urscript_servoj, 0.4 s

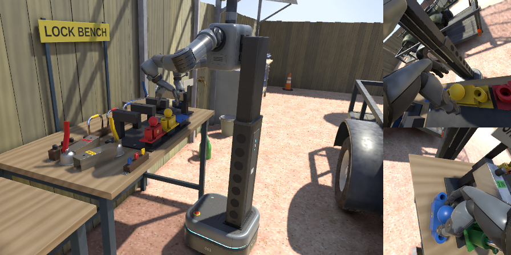R joints 39 45 -52 79 78 -85 -109, 542 -254 944, 24 -19 -95, -75 59 -31, 57, tips 17 9 124, 27 81 124, 6 83 124, -16 85 121. L joints -17 72 -4 134 100 -95 -105, 268 298 1053, 2 -2 -100, 79 61 0, 88, tips 17 6 124, 28 -99 125, 6 -99 125, -17 -99 121. Torso joints 865. Base. Camera -618 1550 1437, 47 -82 -33, -86 -51 3
servoj([0.6877, 0.7790, -0.9013, 1.3838, 1.3657, -1.4789, -1.9069]) # right
rq_move(105) # right
set_thumb([0.017, 0.009, 0.124]) # right
set_index([0.027, 0.081, 0.124]) # right
set_middle([0.006, 0.083, 0.124]) # right
set_ring([-0.016, 0.085, 0.121]) # right
servoj([-0.3040, 1.2609, -0.0721, 2.3371, 1.7374, -1.6514, -1.8312]) # left
rq_move(21) # left
set_thumb([0.017, 0.006, 0.124]) # left
set_index([0.028, -0.099, 0.125]) # left
set_middle([0.006, -0.099, 0.125]) # left
set_ring([-0.017, -0.099, 0.121]) # left
set_torso([0.865])
set_base([0.000, 0.000, 0.0000])

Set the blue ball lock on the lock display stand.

servoj([0.6857, 0.7729, -0.9041, 1.3730, 1.3625, -1.4718, -1.9142]) # right
rq_move(140) # right
set_thumb([0.016, 0.015, 0.124]) # right
set_index([0.026, 0.073, 0.124]) # right
set_middle([0.006, 0.075, 0.124]) # right
set_ring([-0.016, 0.077, 0.121]) # right
servoj([-0.3049, 1.2611, -0.0716, 2.3378, 1.7372, -1.6511, -1.8310]) # left
set_thumb([0.017, 0.006, 0.123]) # left
set_index([0.029, -0.099, 0.125]) # left
set_middle([0.006, -0.100, 0.125]) # left
set_ring([-0.017, -0.098, 0.121]) # left
set_base([0.000, 0.000, -0.0003])
